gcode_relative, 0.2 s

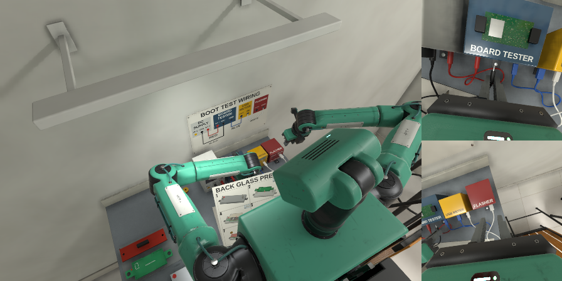R 485 -334 180, 26 -3 -97, -12 -99 0, 27. L 469 -77 52, 21 0 -98, 2 -100 1, 9. Base. Camera -43 288 1108, 59 -24 -77, -43 -90 -5

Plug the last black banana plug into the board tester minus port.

T2 G91 G1 X1.2 Y0.1 Z-1.7 A0.0 B0.0 C0.0 S0.4
